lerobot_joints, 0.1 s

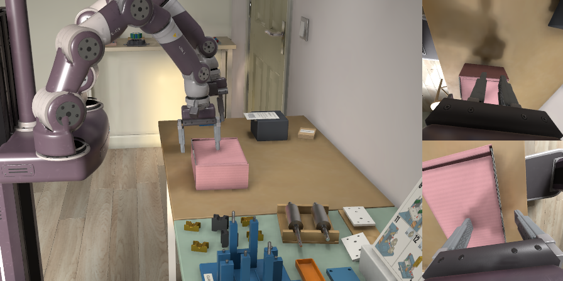R joints -31 24 24 93 -3 37 -57, 417 19 85, 5 -1 -100, -100 0 -5, 92. L joints 0 17 23 97 17 36 -103, 477 149 129, 14 -17 -98, 99 0 14, 28. Torso joints 608. Base. Camera 302 -1457 646, 9 93 -34, 100 -10 1
{"right_j1.pos": -31.2, "right_j2.pos": 24.1, "right_j3.pos": 23.7, "right_j4.pos": 93.2, "right_j5.pos": -2.9, "right_j6.pos": 36.8, "right_j7.pos": -56.6, "right_grip.pos": 98, "left_j1.pos": -0.4, "left_j2.pos": 17.3, "left_j3.pos": 22.5, "left_j4.pos": 97.3, "left_j5.pos": 16.8, "left_j6.pos": 36.0, "left_j7.pos": -103.3, "left_grip.pos": 30, "t1.pos": 607.9, "forward.pos": 0.0, "left.pos": 0.0, "turn_left.pos": 0.0}

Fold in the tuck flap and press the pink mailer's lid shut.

{"right_j1.pos": -28.8, "right_j2.pos": 22.8, "right_j3.pos": 22.2, "right_j4.pos": 93.0, "right_j5.pos": -1.7, "right_j6.pos": 40.3, "right_j7.pos": -60.0, "right_grip.pos": 73, "left_j1.pos": 0.3, "left_j2.pos": 15.4, "left_j3.pos": 21.2, "left_j4.pos": 98.0, "left_j5.pos": 10.0, "left_j6.pos": 37.0, "left_j7.pos": -98.8, "left_grip.pos": 30, "t1.pos": 608.1, "forward.pos": 0.1, "left.pos": 0.0, "turn_left.pos": 0.0}
